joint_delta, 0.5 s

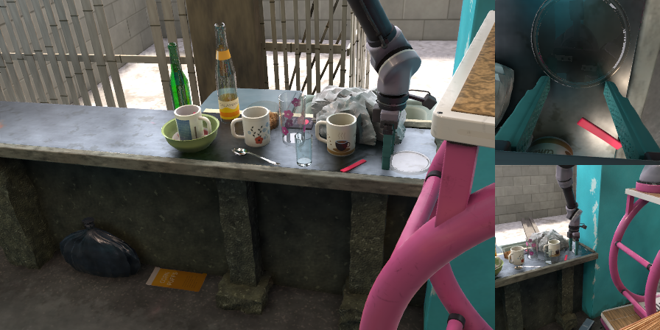R joints 20 89 -27 103 -58 -35 44, 523 -412 15, 0 0 -100, -16 99 0, 65. Camera 255 625 654, 47 -71 -52, -86 -50 -9

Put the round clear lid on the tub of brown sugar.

R547486527494475539619500
